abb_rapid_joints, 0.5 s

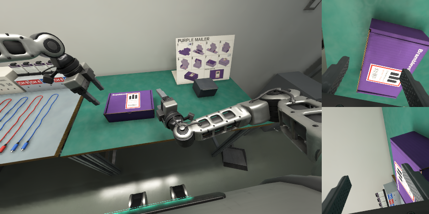R joints 62 37 -108 123 -31 -80 15, 456 -59 162, 96 23 -17, -18 1 -98, 80. L joints 108 45 -118 89 115 -65 -56, 498 202 192, 2 -25 -97, 100 -2 3, 80. Torso joints 429. Base. Head -9 50. Camera 116 -12 518, 64 -10 -76, -15 -99 0
T_ROB_R: MoveAbsJ [61.7,36.6,-107.6,123.4,-31.4,-79.7,15.1], vmax, fine, tool0;
T_ROB_R: g_MoveTo 80.1;
T_ROB_L: MoveAbsJ [107.9,44.7,-118.0,89.4,114.7,-65.2,-55.6], vmax, fine, tool0;
T_ROB_L: g_MoveTo 80.4;
Set_torso [429.1];
Set_base [0.0,0.0,0.0];
Set_head [-8.9,49.9];

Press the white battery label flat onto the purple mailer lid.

T_ROB_R: MoveAbsJ [61.6,36.5,-107.6,123.3,-31.5,-79.7,15.1], vmax, fine, tool0;
T_ROB_L: MoveAbsJ [108.1,46.3,-117.1,87.5,116.7,-68.9,-58.9], vmax, fine, tool0;
Set_base [0.1,0.0,0.0];
